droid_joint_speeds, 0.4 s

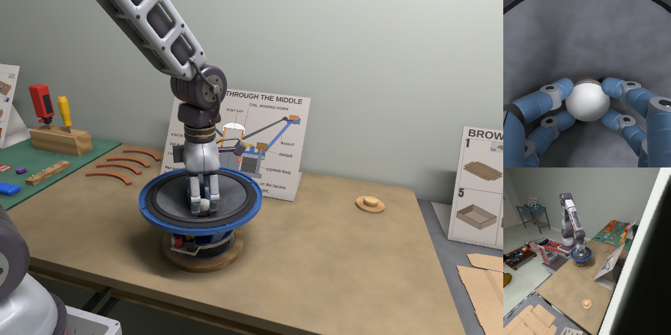R joints 28 9 131 0 40 121, 639 -176 111, 0 0 -100, -86 -52 0, 26, tips 19 -20 146, 18 22 146, -18 22 146, -18 -21 146. Torso joints 330. Base. Camera 108 -412 488, 87 22 -45, 26 -96 5

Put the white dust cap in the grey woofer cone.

[0.00, 0.02, 0.01, 0.00, -0.03, 0.00, 0.77, 0.001, -0.029, 0.009, -0.003, 0.041, 0.011, -0.003, 0.043, 0.013, -0.003, -0.042, 0.013, 0.000, 0.000, 0.000, 0.000]
